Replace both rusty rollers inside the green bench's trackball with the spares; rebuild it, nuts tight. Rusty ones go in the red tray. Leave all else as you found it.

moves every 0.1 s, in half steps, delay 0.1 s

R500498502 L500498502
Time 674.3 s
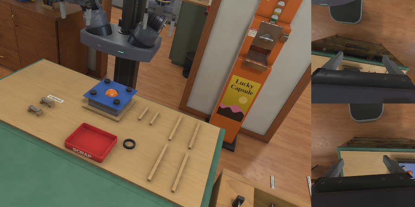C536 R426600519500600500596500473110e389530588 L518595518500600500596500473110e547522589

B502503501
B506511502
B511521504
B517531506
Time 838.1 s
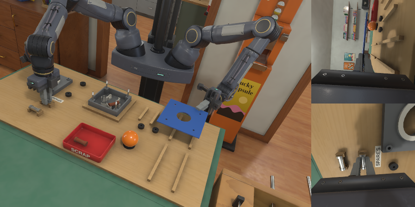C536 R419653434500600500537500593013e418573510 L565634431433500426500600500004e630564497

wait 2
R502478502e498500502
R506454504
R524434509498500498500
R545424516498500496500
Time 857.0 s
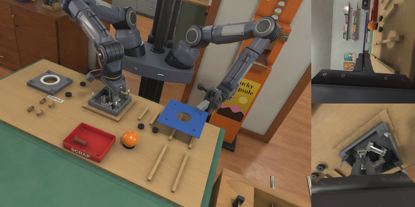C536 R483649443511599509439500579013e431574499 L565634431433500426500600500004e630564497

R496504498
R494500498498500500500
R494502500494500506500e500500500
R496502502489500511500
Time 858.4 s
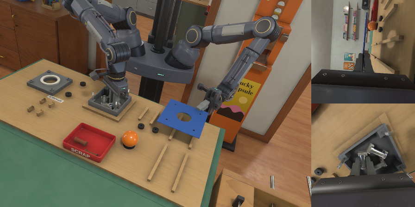C536 R482651442501600500439500579022e432571499 L565634431433500426500600500004e630564497

hold
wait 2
R500476502
R500452502500500502500
R500430502
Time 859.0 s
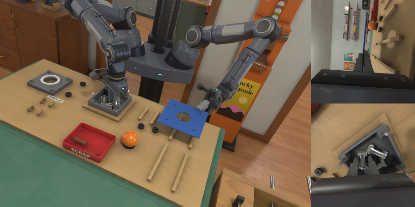C536 R482650442501600500439500579026e432570500 L565634431433500426500600500004e630564497

R500422498498504500506e505472512
R507438484496518498500e510484502
R516468465492534498518
R529488431486558495500
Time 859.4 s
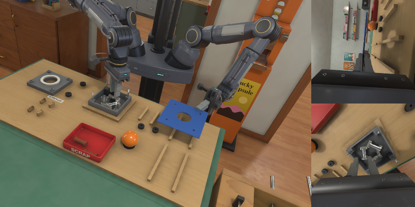C536 R483635440500600498444502583026e434564502 L565634431433500426500600500004e630564497

R543494406483582489521
R547496392481594485500
R548498388479598481512e574530456
R550498390479596477500e574538460
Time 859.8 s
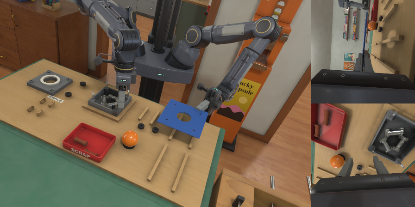C536 R491633421503599486498514599056e446566494 L565634431433500426500600500004e630564497

R547500392479594473506
R536504416483574477500
R525512439487552481500
R512524467493528490500
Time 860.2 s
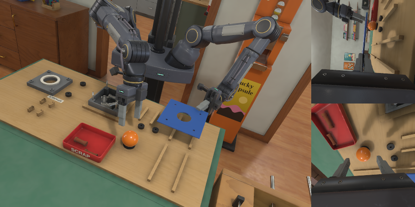C536 R501634399505595470561521576075e463574487 L565634431433500426500600500004e630564497

R503532488496512496500
R500520500
hold
hold
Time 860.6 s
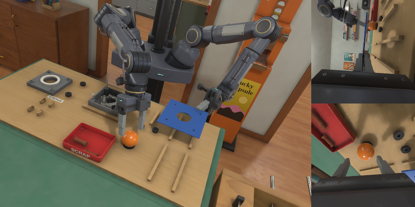C536 R503639394505594466572520566075e466578485 L565634431433500426500600500004e630564497

R498498502
hold
R498502504
R498516504
R498532506
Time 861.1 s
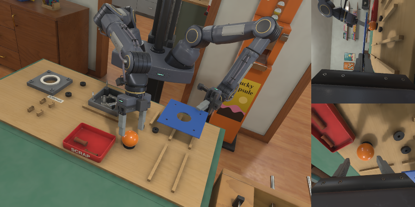C536 R503640394505594466572520566075e466578485 L565634431433500426500600500004e630564497

R500538506
R498536504
R498526502
R498512502
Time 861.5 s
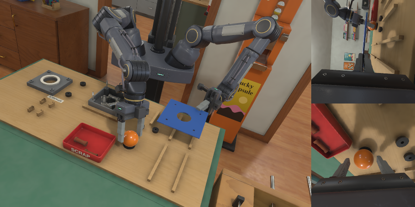C536 R503648394505594466572520566075e465581484 L565634431433500426500600500004e630564497

hold
R498500504
R500498504500500500460
R500498502500500500460
